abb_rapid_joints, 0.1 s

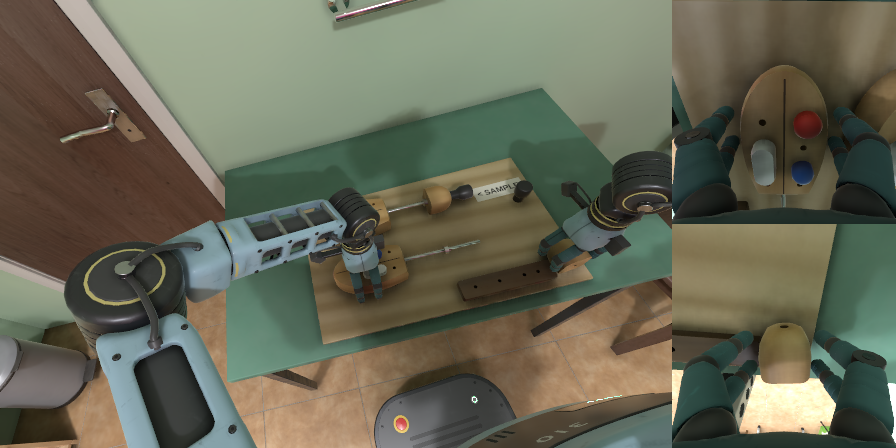R joints 87 81 -113 131 -108 71 -38, 333 -294 47, 0 0 -100, 1 -100 0, 63, tips 19 -40 131, 19 40 131, -19 39 131, -19 -39 131. L joints 97 29 -121 102 -90 62 67, 437 103 38, 0 0 -100, 100 -8 0, 104, tips 19 60 131, 19 -60 131, -19 -60 131, -19 60 131. Torso joints 662. Base. Camera 166 136 677, 53 -1 -85, -27 -95 -15
T_ROB_R: MoveAbsJ [87.3,81.4,-113.4,130.8,-108.0,70.5,-38.3], vmax, fine, tool0;
T_ROB_R: g_MoveTo 63.0;
T_ROB_R: Set_thumb [18.6,-39.7,131.3];
T_ROB_R: Set_index [18.6,39.5,131.4];
T_ROB_R: Set_middle [-18.6,39.0,131.1];
T_ROB_R: Set_ring [-18.6,-39.1,131.0];
T_ROB_L: MoveAbsJ [96.6,28.7,-121.2,101.8,-90.0,61.6,67.2], vmax, fine, tool0;
T_ROB_L: g_MoveTo 103.9;
T_ROB_L: Set_thumb [18.6,59.9,131.2];
T_ROB_L: Set_index [18.6,-60.2,131.1];
T_ROB_L: Set_middle [-18.6,-60.2,131.1];
T_ROB_L: Set_ring [-18.6,60.2,131.0];
Set_torso [662.3];
Set_base [0.0,0.0,0.0];

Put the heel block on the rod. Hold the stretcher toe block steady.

T_ROB_R: MoveAbsJ [87.3,81.5,-113.5,130.8,-108.1,70.5,-38.3], vmax, fine, tool0;
T_ROB_R: g_MoveTo 63.7;
T_ROB_R: Set_thumb [18.6,-39.2,131.3];
T_ROB_R: Set_index [18.6,39.9,131.4];
T_ROB_R: Set_middle [-18.6,39.3,131.2];
T_ROB_R: Set_ring [-18.6,-39.0,131.0];
T_ROB_L: MoveAbsJ [96.6,28.7,-121.2,101.8,-90.1,61.5,67.2], vmax, fine, tool0;
T_ROB_L: g_MoveTo 104.1;
T_ROB_L: Set_thumb [18.6,60.0,130.4];
T_ROB_L: Set_index [18.6,-60.0,130.5];
T_ROB_L: Set_middle [-18.6,-60.0,130.5];
T_ROB_L: Set_ring [-18.6,60.1,130.5];
Set_base [-0.1,-0.2,0.0];
